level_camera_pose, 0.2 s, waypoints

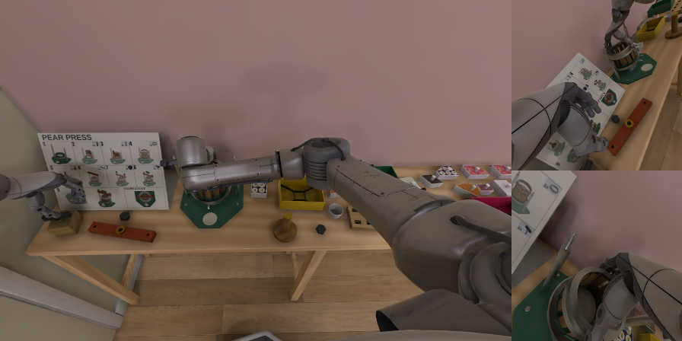R -179 614 535, 3 100 0, -2 0 100, 104, tips 8 -20 128, 25 118 131, 6 119 132, -11 117 130. L -528 541 348, 0 100 0, -48 0 -87, 48, tips 13 -18 134, 24 -83 136, 6 -83 135, -11 -84 131. Base. Head -15 48. Camera 1598, 0 75 67, 100 0 0
R455654384503600500498500600104t500500500i500500500m500500500r500500500 L368635337500600500452500413048t500500500i500500500m500500500r500500500 B500500500 E500500

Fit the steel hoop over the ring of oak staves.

R455655384t493525505i496481505m501487502r503490502 Lr500499500 E501500
